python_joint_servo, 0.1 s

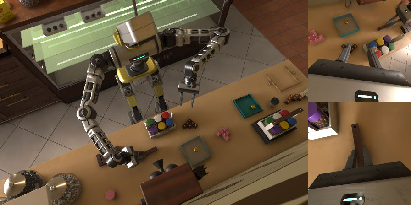R joints 72 37 -79 52 -60 75 -86, 563 -195 22, -3 65 -76, 100 4 0, 21. L joints 100 64 -93 131 -110 55 42, 446 138 187, 58 -40 -71, -57 -82 0, 50. Torso joints 427. Base. Camera 852 -161 1165, -45 13 -89, 39 92 -7
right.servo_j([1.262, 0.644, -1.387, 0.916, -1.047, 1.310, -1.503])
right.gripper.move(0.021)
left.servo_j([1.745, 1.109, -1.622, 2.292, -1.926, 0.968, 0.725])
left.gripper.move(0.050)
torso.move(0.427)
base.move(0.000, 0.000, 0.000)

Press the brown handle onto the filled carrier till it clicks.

right.servo_j([1.305, 0.689, -1.382, 1.024, -1.053, 1.317, -1.416])
right.gripper.move(0.010)
left.servo_j([1.745, 1.110, -1.622, 2.293, -1.926, 0.968, 0.725])
